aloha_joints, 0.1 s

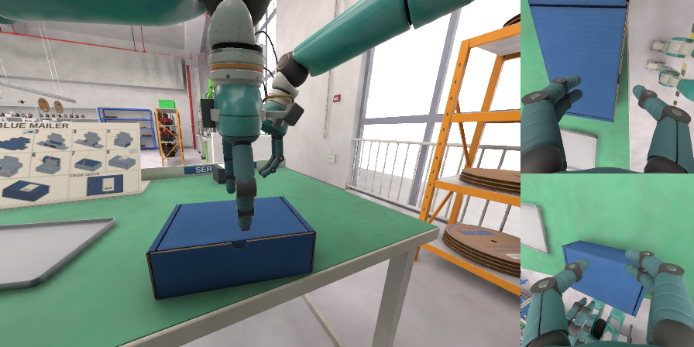R joints 113 40 -104 55 139 -66 106, 614 -60 153, -3 40 -91, 17 -90 -40, 52, tips 0 -36 146, 12 33 147, -12 34 146. L joints 101 33 -71 101 83 -92 92, 439 -24 140, 15 0 -99, -99 -5 -14, 74, tips 0 46 146, 12 -45 147, -12 -45 147. Torso joints 460. Base. Head -9 14. Camera 199 -14 237, 96 -15 -24, -16 -99 0
[1.763, 0.578, -1.233, 1.767, 1.453, -1.601, 1.607, 0.59, 0.000, 0.046, 0.146, 0.012, -0.045, 0.147, -0.012, -0.045, 0.147, 1.970, 0.696, -1.814, 0.969, 2.433, -1.159, 1.850, 0.41, 0.000, -0.036, 0.146, 0.012, 0.033, 0.147, -0.012, 0.034, 0.146, 0.460, 0.000, 0.000, 0.000, -0.158, 0.245]

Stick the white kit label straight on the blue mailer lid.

[1.762, 0.576, -1.235, 1.758, 1.453, -1.599, 1.600, 0.59, 0.000, 0.046, 0.145, 0.012, -0.045, 0.147, -0.012, -0.045, 0.147, 1.965, 0.687, -1.812, 0.950, 2.435, -1.166, 1.843, 0.41, 0.000, -0.036, 0.146, 0.012, 0.034, 0.147, -0.012, 0.033, 0.146, 0.460, 0.002, -0.001, 0.005, -0.157, 0.245]
